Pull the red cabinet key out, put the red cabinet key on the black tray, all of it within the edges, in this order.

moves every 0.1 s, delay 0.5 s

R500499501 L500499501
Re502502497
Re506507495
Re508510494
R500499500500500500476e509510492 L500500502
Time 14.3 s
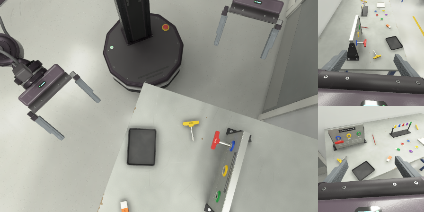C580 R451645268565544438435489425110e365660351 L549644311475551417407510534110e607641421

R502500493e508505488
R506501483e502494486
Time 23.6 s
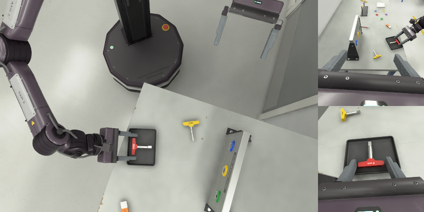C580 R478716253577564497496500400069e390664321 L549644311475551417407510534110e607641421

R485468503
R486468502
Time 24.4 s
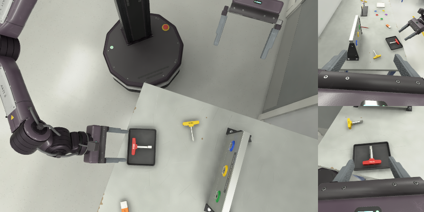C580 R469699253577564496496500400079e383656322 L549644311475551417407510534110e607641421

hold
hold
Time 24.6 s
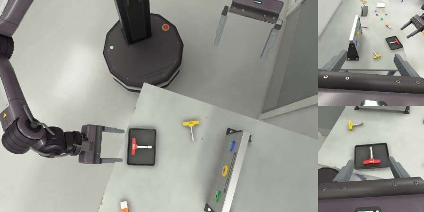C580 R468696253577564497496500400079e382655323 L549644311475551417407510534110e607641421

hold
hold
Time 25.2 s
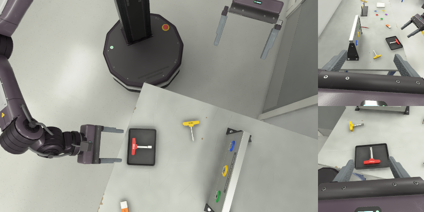C580 R468696253577564497496500400079e382655322 L549644311475551417407510534110e607641421

hold
hold
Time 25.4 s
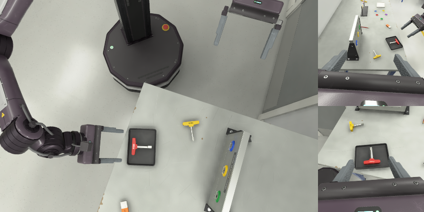C580 R468696253577564497496500400079e382655322 L549644311475551417407510534110e607641421

done
